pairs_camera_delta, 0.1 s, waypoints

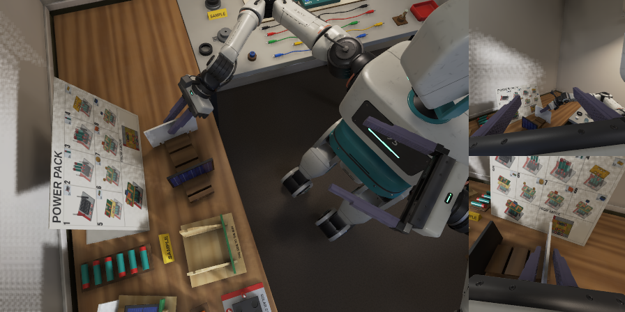R -207 -98 904, -65 56 52, -44 -83 35, 30. L 214 0 499, -85 -48 22, 51 -85 11, 128. Base. Camera 895, 1 -39 -92

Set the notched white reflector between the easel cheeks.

R: position x=-1 y=+0 z=+1 rotation rx=+0.2 ry=-0.4 rz=-0.2 grip=-30 | L: position x=+0 y=+0 z=+1 rotation rx=+0.4 ry=+0.0 rz=-0.4 | base forward=+0 left=+0 turn_left=+0.0
